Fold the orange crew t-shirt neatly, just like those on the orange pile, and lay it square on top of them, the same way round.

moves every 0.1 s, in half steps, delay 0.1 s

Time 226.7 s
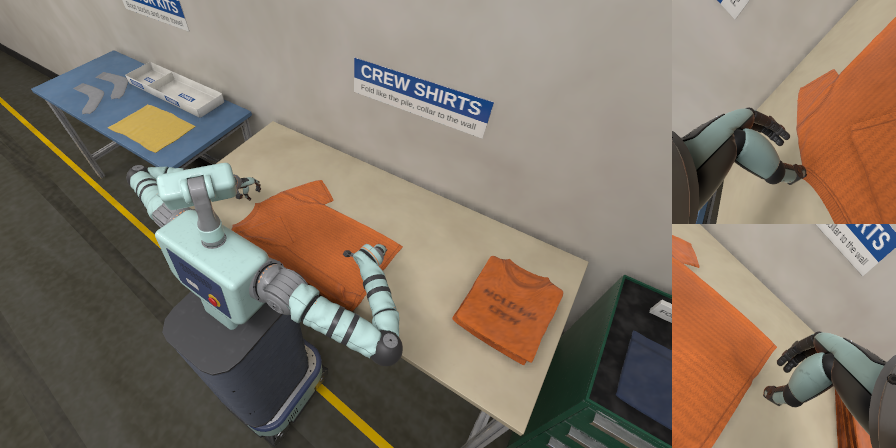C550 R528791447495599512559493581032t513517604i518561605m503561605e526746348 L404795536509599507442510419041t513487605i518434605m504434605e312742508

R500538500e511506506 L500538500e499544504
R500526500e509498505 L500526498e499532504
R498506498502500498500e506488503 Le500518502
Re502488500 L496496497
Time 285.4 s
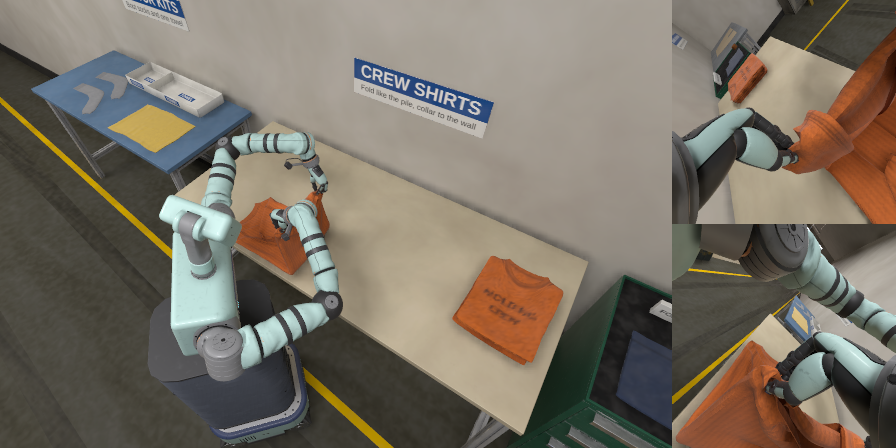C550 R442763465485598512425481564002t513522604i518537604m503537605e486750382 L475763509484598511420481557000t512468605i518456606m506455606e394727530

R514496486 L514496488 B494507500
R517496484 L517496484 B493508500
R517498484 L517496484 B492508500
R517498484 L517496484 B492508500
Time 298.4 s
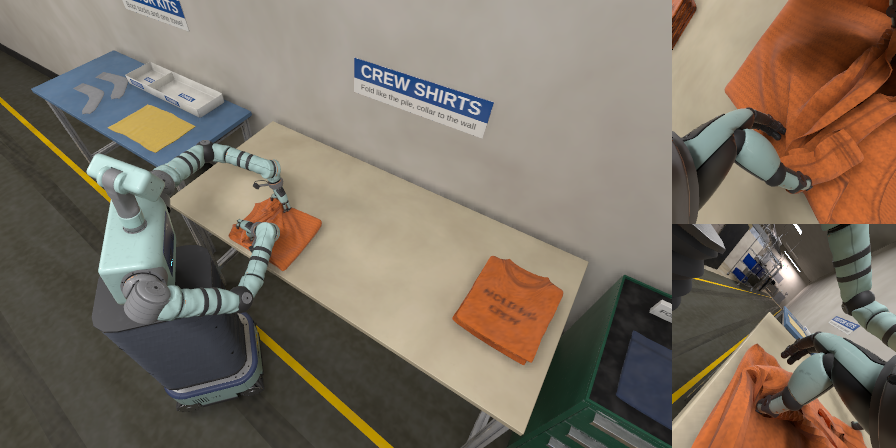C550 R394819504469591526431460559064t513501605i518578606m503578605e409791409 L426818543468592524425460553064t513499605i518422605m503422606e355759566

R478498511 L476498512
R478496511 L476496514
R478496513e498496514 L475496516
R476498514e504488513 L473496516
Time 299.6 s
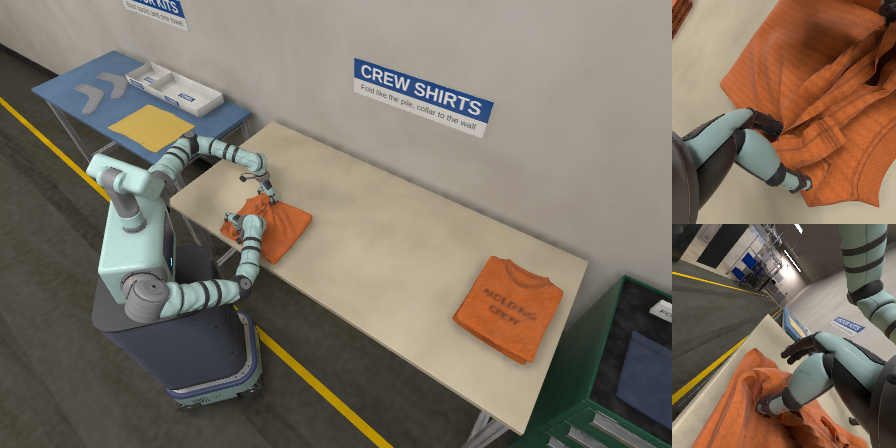C550 R379819514470592526430460560065t513501605i518578606m503578605e408786417 L410819555467592523426460553065t513499605i518422605m503422606e339752571

R478496513e497490518 L476496514
R480496511t500501500e498490516 L478494513
R480494511e498488516 L480494511
R480490509e500484516 L480490511500500498500
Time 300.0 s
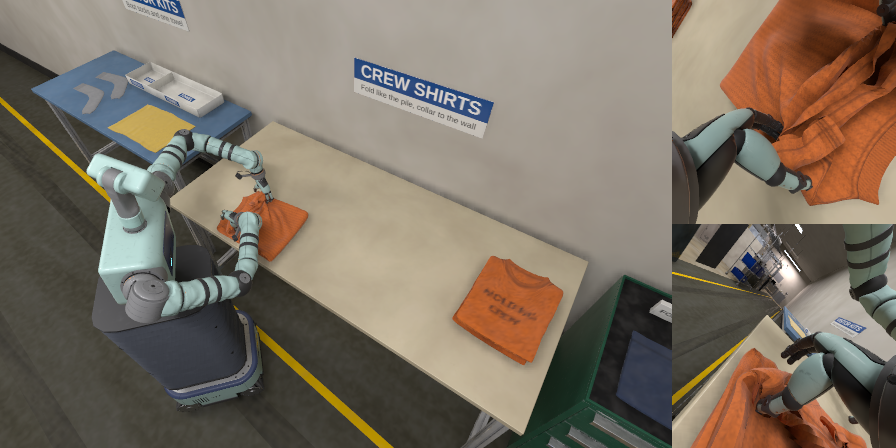C550 R375818517469592526431460560064t513501605i518578606m503578605e408784421 L405818558467592523426460553065t513499605i518422605m503422606e334748572

R482484509498500498500e504478517 L480484511
R485480506497500495500e507474517 L485478506498500498500
R490476502497500495500e512470514 L490476502497500495500
R496474499495502495500e517464511 L496474501495500493500
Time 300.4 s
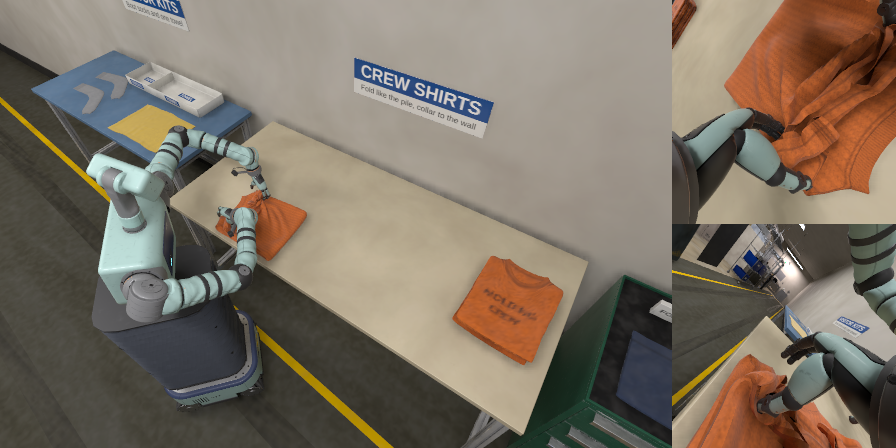C550 R372815519471593525430462560064t513501605i518578606m503578605e409780424 L401815560469592523425462554065t513499605i518422605m503422606e330744573

R500472498495504493500e519460509 L498474500493500493500
R503468496495504493500e523452510 L498474500493500493500
R503466494493506493500e525440510 L498472498493500491500
R507466493491508493500e525434510 L500470498492500489500
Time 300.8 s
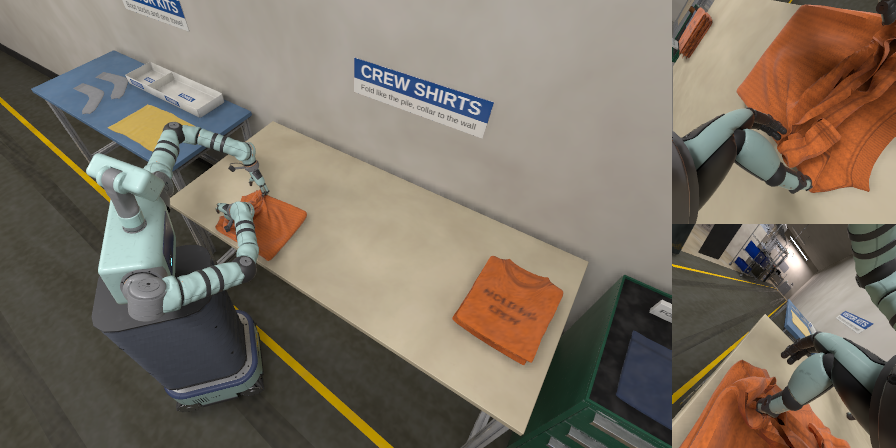C550 R372810519477595521430469564064t513501605i518578606m503578605e414770426 L401810561475595518423469555065t513499605i518422605m503422606e327739573

R509464493491508491500e521436509 L502470498492500487500
R509464491491510491500e515442506 L503470496492500487500
R512464488491510491500e514442504 L505468497492500487500
R516462486489510490500 L507468497490500486500
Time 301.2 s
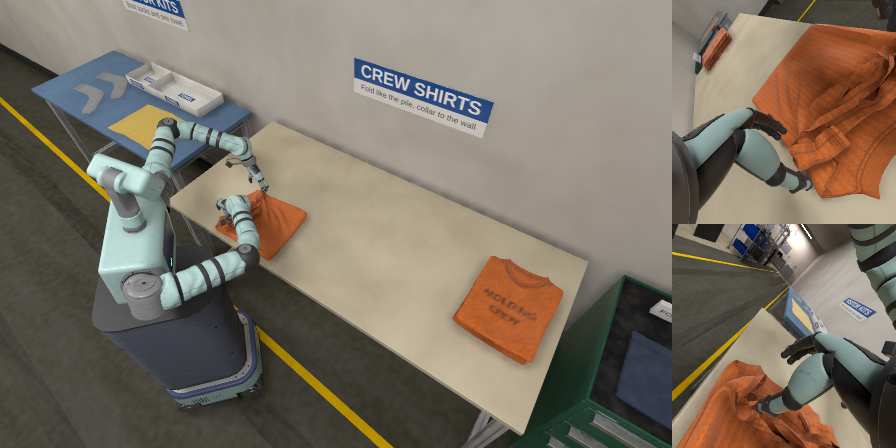C550 R375802518485598516433478571064t513501605i518578606m503578605e419755427 L403804560484598512420480557065t513499605i518422605m503422606e324734572

R516464488489510490500 L507470495490500488500
R509476491 L503480496495500493500
hold
R498496498500500500500 L498496498
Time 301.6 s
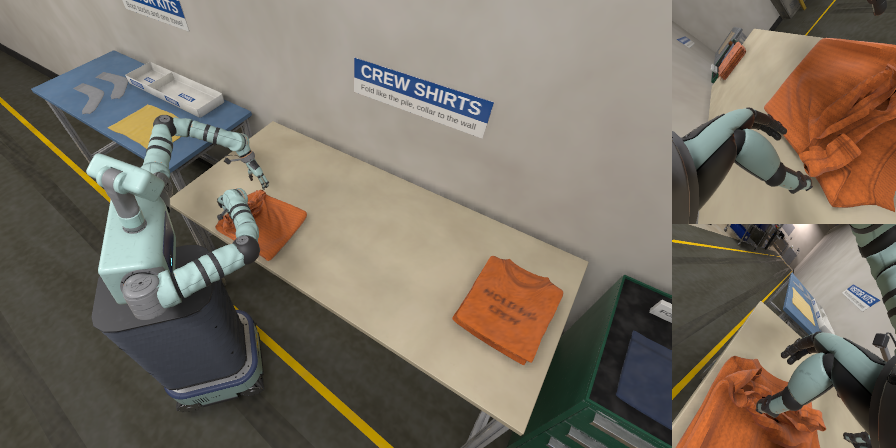C550 R378797516491599511436486576064t513501605i518578606m503578605e422744427 L404800560491599506419489558065t513499605i518422605m503422606e322730571

hold
L498496498
B500499506
B499497517
B499494529
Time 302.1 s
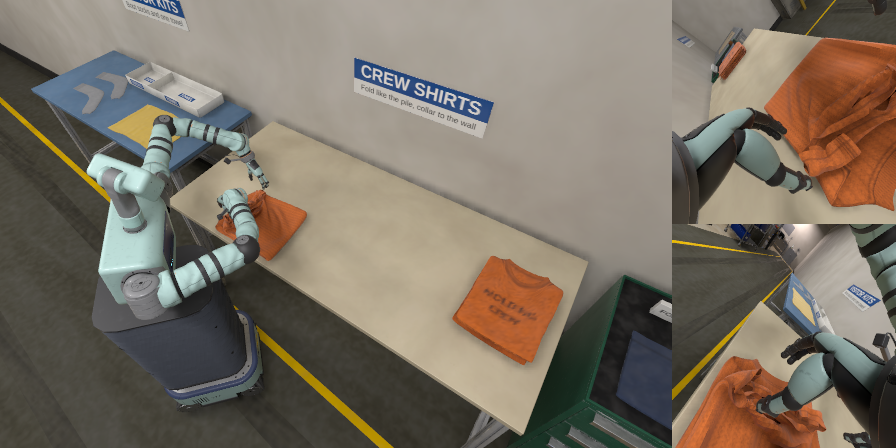C550 R377797516491599511435486575064t513501605i518578606m503578605e422744427 L403800560491599506419489557065t513499605i518422605m503422606e321730571

B499492540
B498490550
B498488558
B498486566
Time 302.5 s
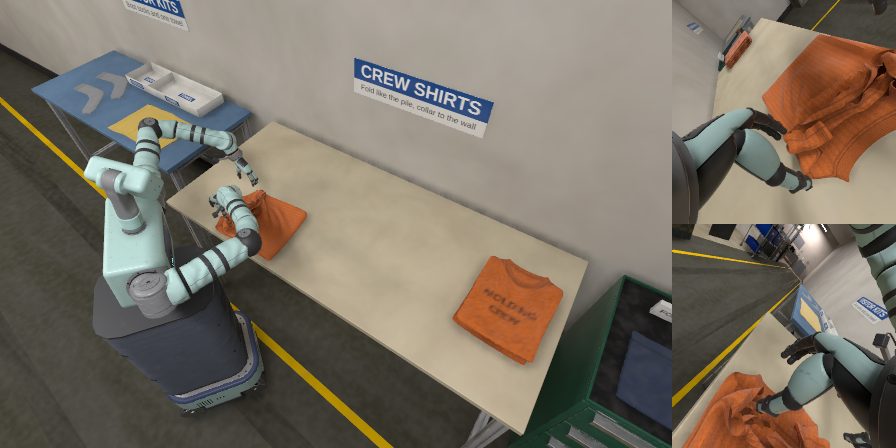C550 R369797518490599510428486568064t513501605i518578606m503578605e422744435 L391799564491599506414489549065t513499605i518422605m503422606e305730566

B498486571
B498485574
B498485575
B499485574
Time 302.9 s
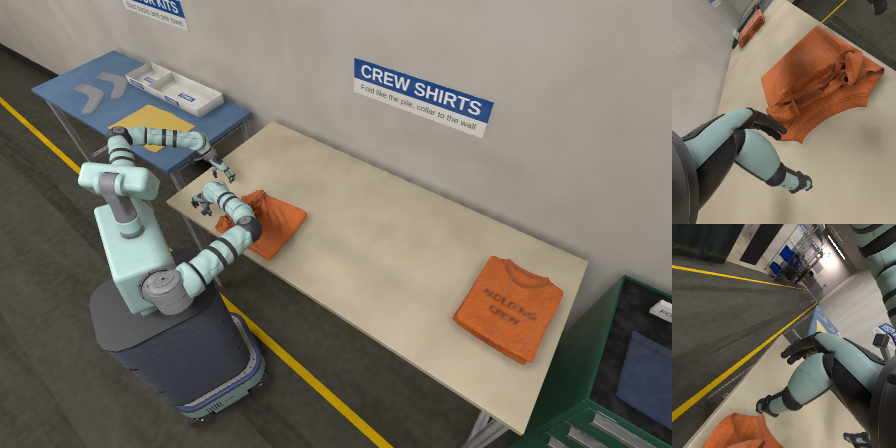C550 R350797518488599507414486550064t513501605i518578606m503578605e421744449 L360799568490599503404489528065t513499605i518422605m503422606e278730551

B499485571
B498486567
B498488561
B498489553
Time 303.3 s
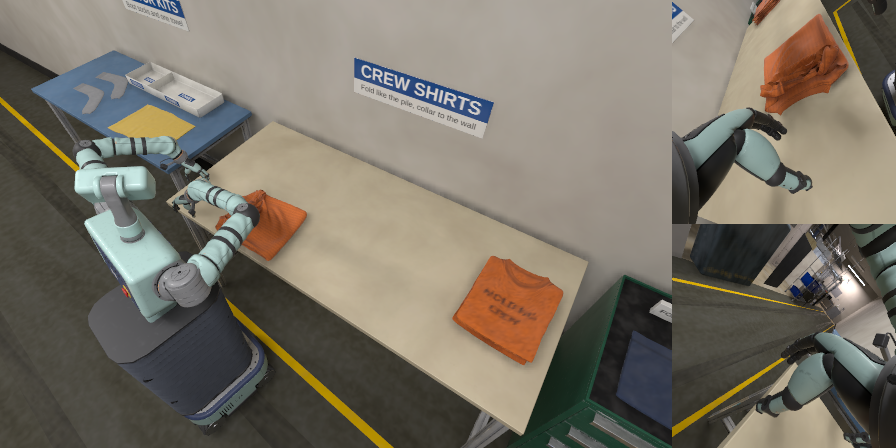C550 R332797515486599504405486529064t513501605i518578606m503578605e417744463 L331800566489599501401489506065t513499605i518422605m503422606e255730531

B499491543
B499494532
R502498498 B499496521
hold
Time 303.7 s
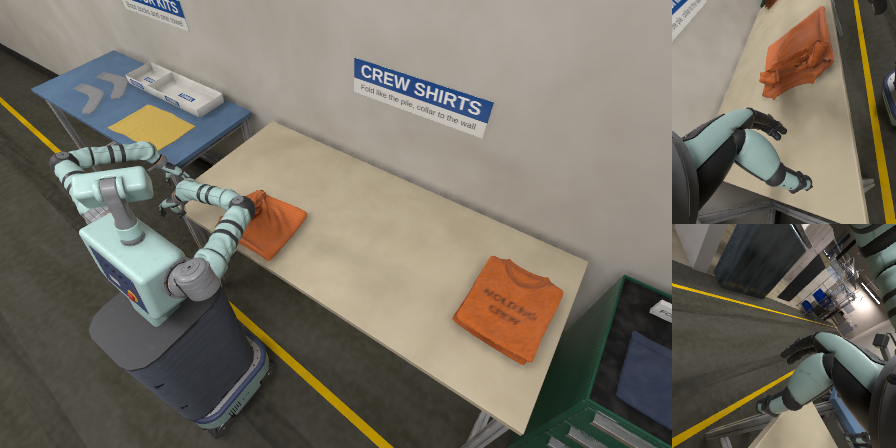C550 R322797511486599503402486517064t513501605i518578606m503578605e412744471 L314799561489599500401489493065t513499605i518422605m503422606e243730516

hold
hold
hold
hold
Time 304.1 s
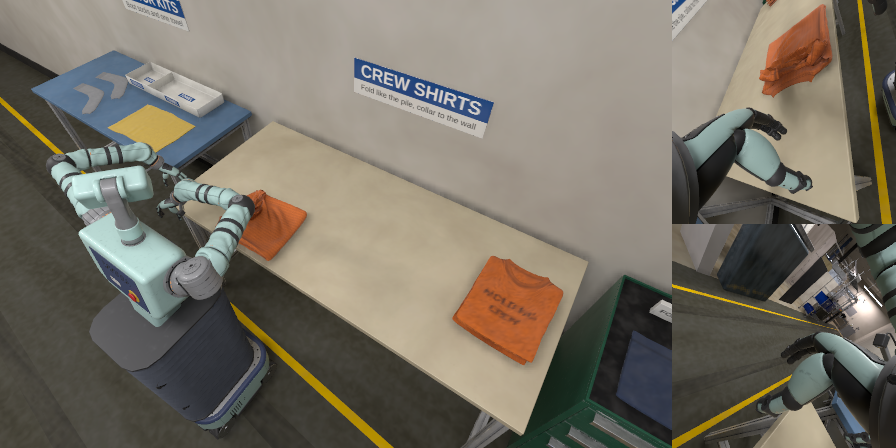C550 R321797510486599502402486515064t513501605i518578606m503578605e412744472 L311800560489599499401489491065t513499605i518422605m503422606e242730514

R517496495500508500500 L513496496
R533496493500518498500 L527496494500502500500
R540498492498520498500 L535496495500502498500
R542498492498522498500 L537496496500502498500
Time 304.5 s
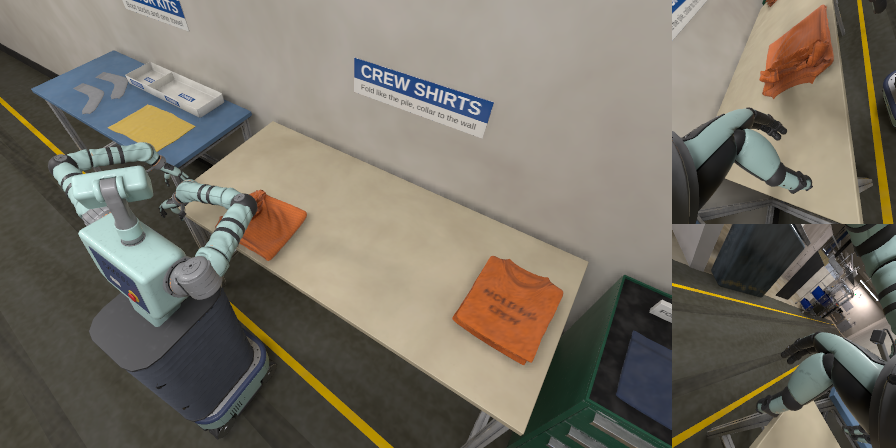C550 R324797509487599503403487521064t513501605i518578606m503578605e416741471 L314799560489599499401489491065t513499605i518422605m503422606e243732516

R544498493498524498500 L539496494500502498500
R544498491498524498500 L542496492502502498500
R544498491498524498500 L544496493502504498500
R546496489498526498500 L546496491500504498500
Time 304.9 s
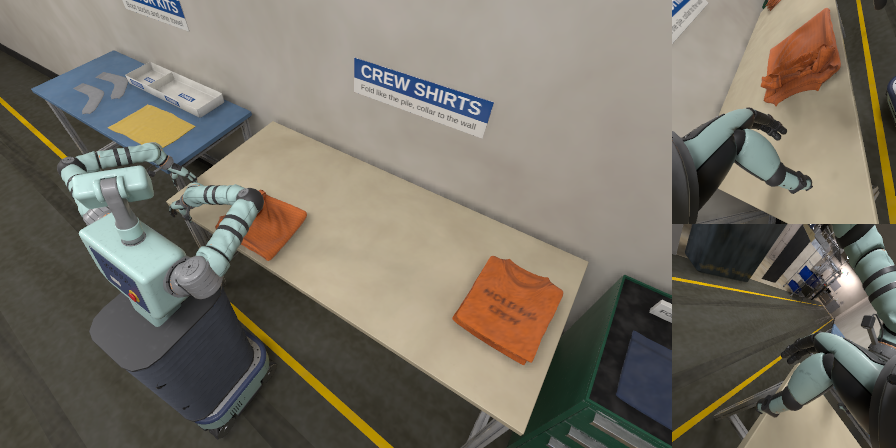C550 R334797508489599504408488539064t513501605i518578606m503578605e423732468 L323799559490600500401490493065t513499605i518422605m503422606e246738519

R550498489498528498500e525464484 L550496491500502498500
R550500489496528497500e531484482 L554496492500502498500
R550498487496528497500 L556498492500504498500
R550498489498530498500 L556498490500504498500
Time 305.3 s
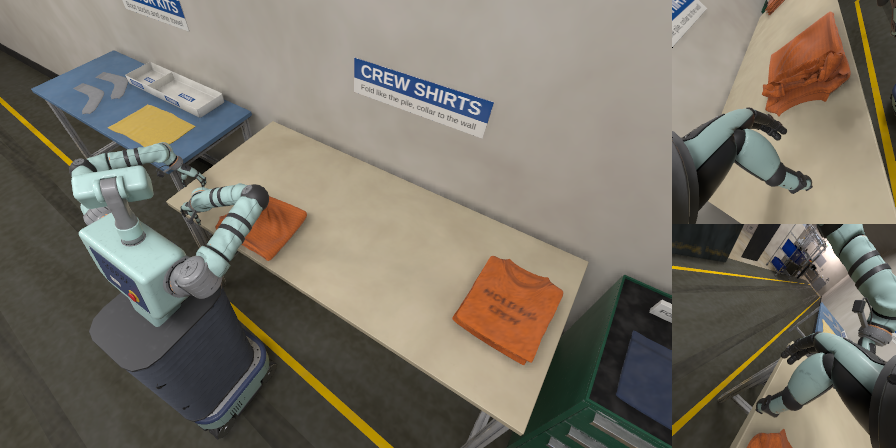C550 R345797507491600504418490557064t513501605i518578606m503578605e429726464 L334799558491600500400491495065t513499605i518422605m503422606e251745524

R550500489498532498500 L558496489501504496500
R550500489498532498500 L558496489501504496500
R552498490499532496500 L560494489500504498500
R552500488499532496500 L561496487502504498500
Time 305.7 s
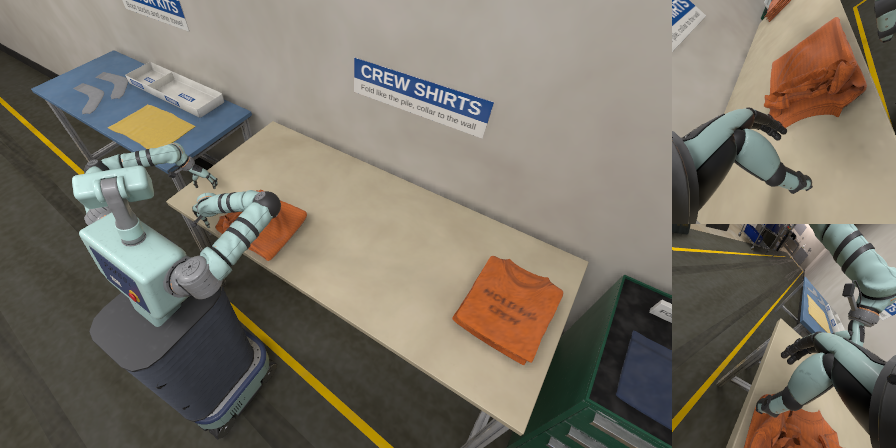C550 R356798505494600505434492575064t513501605i518578606m503578605e439729459 L347800556493600500400493498065t513499605i518422605m503422606e260751530

R552500488498532498500 L563496487503504496500
R550502487498534498500 L563496487501504496500
R550502487498534498500 L565496486500504498500
R550500489496534497500 L565496486500504498500
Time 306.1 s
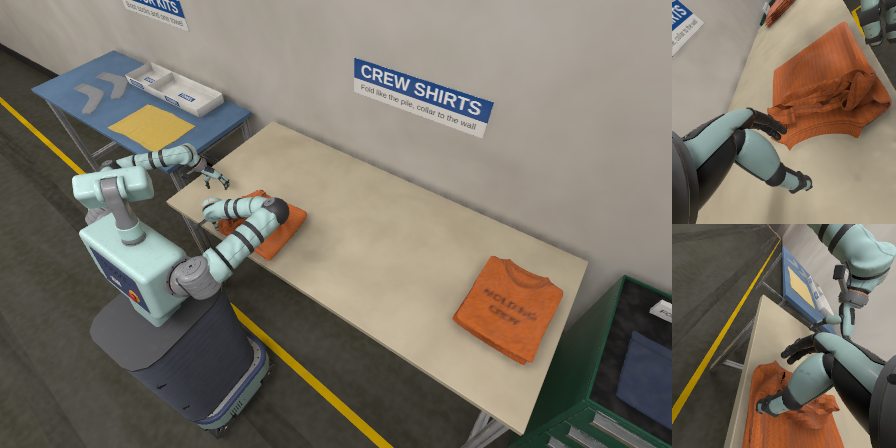C550 R367798503496600505452494588064t513501605i518578606m503578605e445731454 L359799554494600500400494501065t513499605i518422605m503422606e271756534

R550500489496534497500 L565496486500506498500
R548502487498534498500 L563496483501506496500
R547504487498534498500e514494486 L561496483
R547504487498534498500 L561498483500504498500
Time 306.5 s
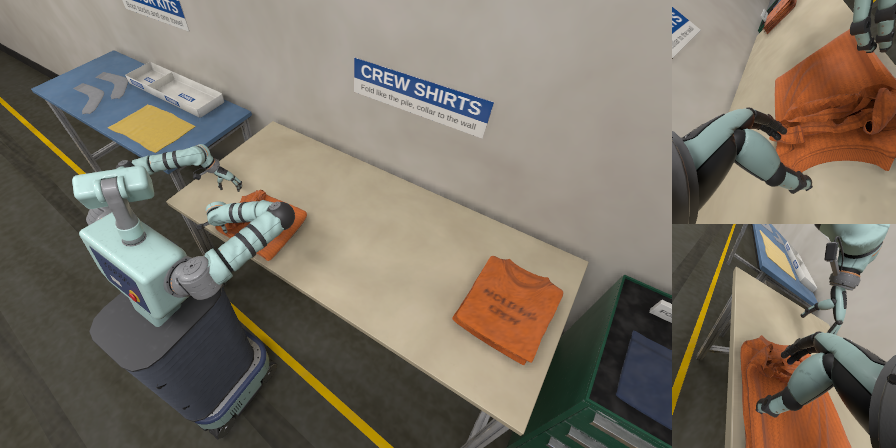C550 R380799501499600504481496598064t513501605i518578606m503578605e450731449 L376799551496600500400496506065t513499605i518422605m503422606e284759537

R546504489498532498500 L561500485500506498500
R544506489498532498500 L561502483
R542508488498532498500 L559506483502504498500
R540508488498532498500 L555508482503504496500
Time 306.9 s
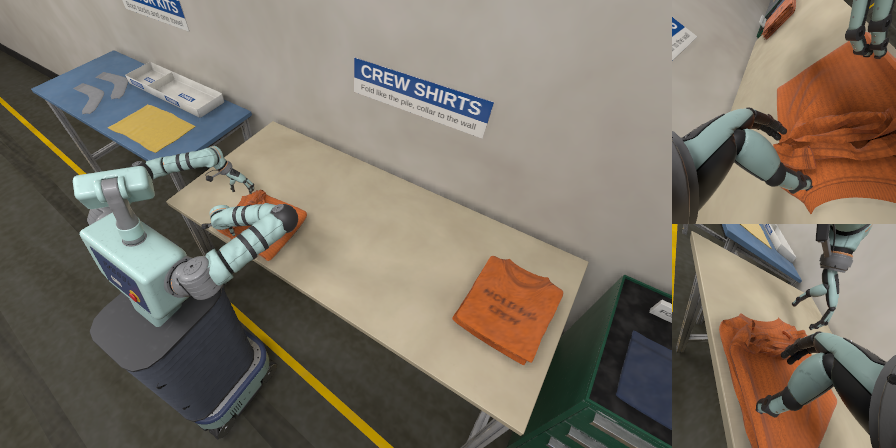C550 R390801498500600502506498600064t513501605i518578606m503578605e453730446 L390800548496600500400497509065t513499605i518422605m503422606e297761538

R538510488500532500500 L553510482501504496500
R536512489500530500500 L551512484500504498500
R536512489498530500500 L551512484500504498500
R534512489498530500500 L549512483500504498500
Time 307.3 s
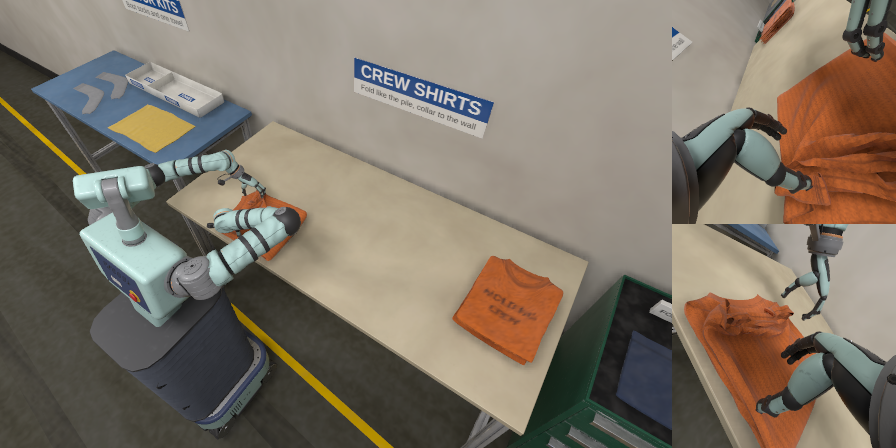C550 R399804496501600502530498595064t513501605i518578606m503578605e454731444 L402803545498600500401498512065t513499605i518422605m503422606e309764536

R532512489500528500500 L545514485502504498500
R530512490500526500500 L541514484502504498500
R528512490500524500500 L539512484
R528512490500524500500e498502500 L537512485500502498500
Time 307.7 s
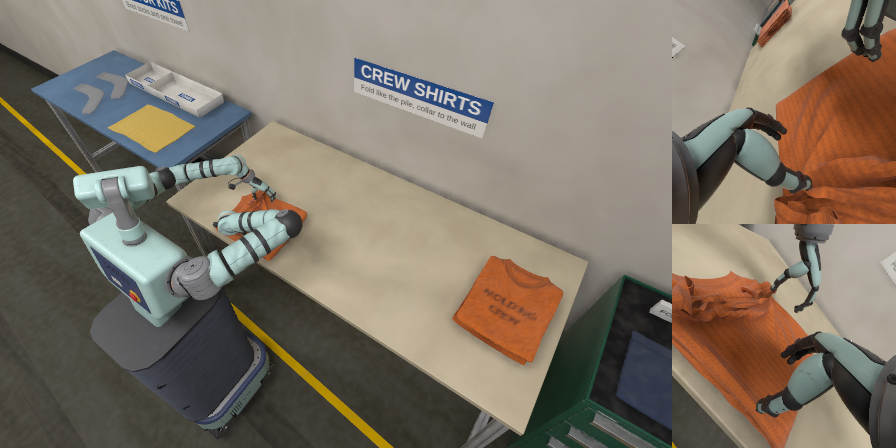C550 R406807494500600501550499586064t513501605i518578606m503578605e455733443 L413807542498600500401498516065t513499605i518422605m503422606e319766533

R526510492498524500500 L534512487500504498500
R524510491498522500500 L530510488
R522510491500522500500 L528508488500502498500
R517508493500520500500 L524506489
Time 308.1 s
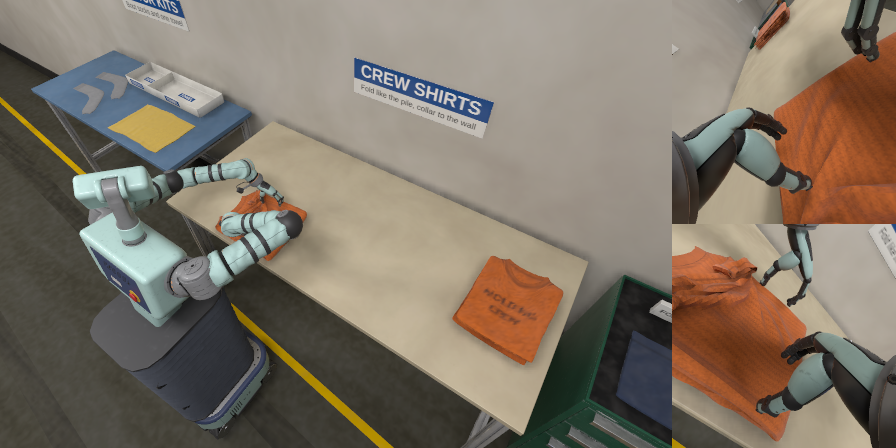C550 R412810492500600500565500576064t513501605i518578606m503578605e456733443 L421811539499600500402499518065t513499605i518422605m503422606e327767529

R509504495 L513502494
hold
hold
hold
